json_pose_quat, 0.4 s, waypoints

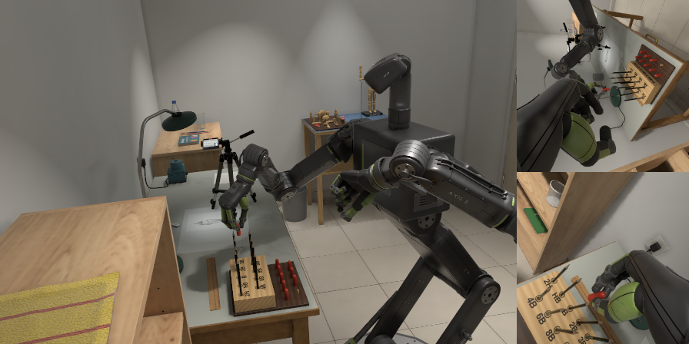R 533 -82 251, -2 -1 -100, 95 30 -2, 3, tips 15 35 124, 24 53 125, 6 54 125, -10 43 56, -22 42 51. L 373 263 401, 65 -18 -74, 28 96 2, 10, tips 18 -29 106, 18 -64 108, 7 -44 74, -10 -40 66, -21 -39 60. Base. Camera 788 1033 837, -27 -90 -34, -94 32 -8
{"right": {"position": [0.533, -0.082, 0.251], "rotation": [0.006, -0.591, -0.806, 0.009], "gripper": 0.003, "thumb": [0.015, 0.035, 0.124], "index": [0.024, 0.053, 0.125], "middle": [0.006, 0.054, 0.125], "ring": [-0.010, 0.043, 0.056], "little": [-0.022, 0.042, 0.051]}, "left": {"position": [0.373, 0.263, 0.401], "rotation": [0.359, 0.135, 0.922, -0.044], "gripper": 0.010, "thumb": [0.018, -0.029, 0.106], "index": [0.018, -0.064, 0.108], "middle": [0.007, -0.044, 0.074], "ring": [-0.010, -0.040, 0.066], "little": [-0.021, -0.039, 0.060]}, "base": [0.000, 0.000, 0.000]}

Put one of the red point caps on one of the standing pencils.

{"right": {"position": [0.548, -0.102, 0.230], "rotation": [0.003, -0.593, -0.805, 0.008], "gripper": 0.000, "thumb": [0.013, 0.044, 0.121], "index": [0.022, 0.050, 0.124], "middle": [0.005, 0.047, 0.122], "ring": [-0.011, 0.042, 0.056], "little": [-0.021, 0.041, 0.051]}, "left": {"rotation": [0.363, 0.140, 0.920, -0.043], "index": [0.018, -0.064, 0.107], "middle": [0.006, -0.043, 0.074]}}
